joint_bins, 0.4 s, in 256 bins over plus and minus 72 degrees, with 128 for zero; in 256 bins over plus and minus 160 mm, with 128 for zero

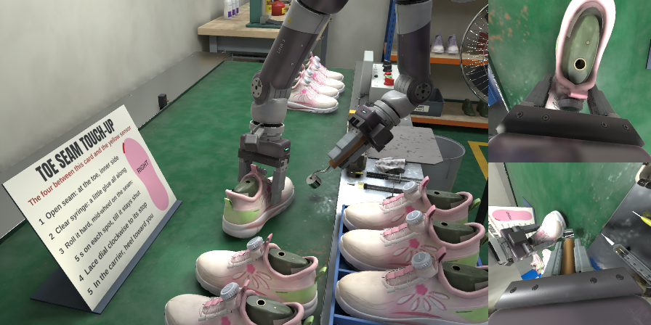R joints -9 40 77 73 -29 -57 -97, 394 -41 78, 55 50 -67, -49 -46 -75, 22. L joints -15 86 -6 73 -20 30 -65, 522 109 39, 2 18 -98, 99 -12 -1, 67. Torso joints 856. Base. Camera 226 825 512, 37 -81 -46, -91 -42 0

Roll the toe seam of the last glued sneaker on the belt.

124 135 125 121 137 130 130 33 128 128 128 128 128 128 128 156 128 128 128 128
